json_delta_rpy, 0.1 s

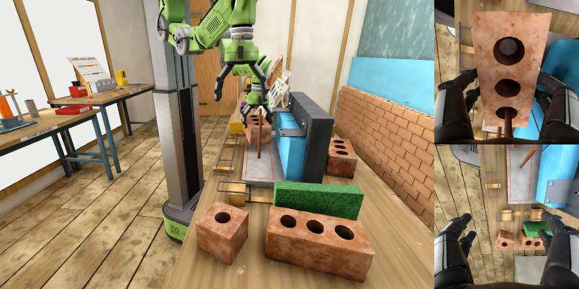R 416 -377 1049, 0 0 -100, 96 30 0, 120, tips 18 -68 146, 18 68 147, -18 68 147, -18 -68 147. L 374 -80 867, -4 3 -100, 87 49 -2, 84, tips 18 52 147, 18 -48 147, -18 -48 147, -18 52 147. Base. Camera 644 -970 1167, -43 81 -40, 89 46 -3

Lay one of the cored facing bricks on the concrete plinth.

{"left": {"position": {"x": 1.2, "y": 0.8, "z": -4.9}, "rotation": {"roll": 0.0, "pitch": 0.0, "yaw": -1.5}, "grip": 0.55}}
